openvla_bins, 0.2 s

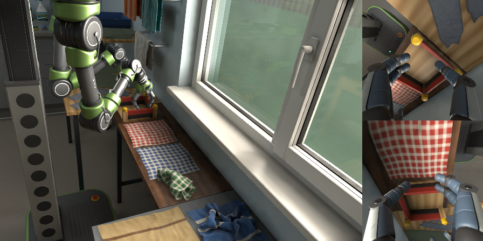R -206 -81 1535, -13 85 52, -91 12 -41, 49, tips 0 -34 145, 12 33 146, -12 33 146. L -340 -203 1692, -13 87 48, 52 -35 78, 50, tips 0 34 146, 12 -33 147, -12 -33 147. Base. Camera 822, 10 -87 -48

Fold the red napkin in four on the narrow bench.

140 141 113 126 129 126 100 128 128 128 128 128 128 128 128 128 152 144 107 125 151 140 102 128 128 128 128 128 128 128 128 128 128 128 128
